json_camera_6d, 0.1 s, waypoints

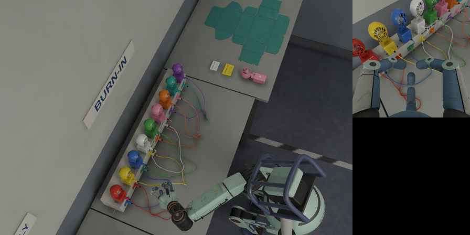R -81 342 1719, -43 -39 81, 84 15 52, 24, tips 0 -20 133, 17 10 133, -17 10 133. Base. Camera 1868, -4 -47 -88
{"arm": {"position": [-0.081, 0.342, 1.719], "rotation": [0.323, -0.908, -0.265, 0.843, 0.150, 0.516], "gripper": 0.024, "thumb": [0.000, -0.020, 0.133], "index": [0.017, 0.010, 0.133], "middle": [-0.017, 0.010, 0.133]}, "base": [0.000, 0.000, 0.000]}

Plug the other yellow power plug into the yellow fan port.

{"arm": {"position": [-0.022, 0.344, 1.681], "rotation": [0.311, -0.914, -0.260, 0.836, 0.133, 0.533], "gripper": 0.024, "thumb": [0.000, -0.020, 0.133], "index": [0.017, 0.010, 0.133], "middle": [-0.017, 0.010, 0.133]}, "base": [0.000, 0.000, -0.001]}
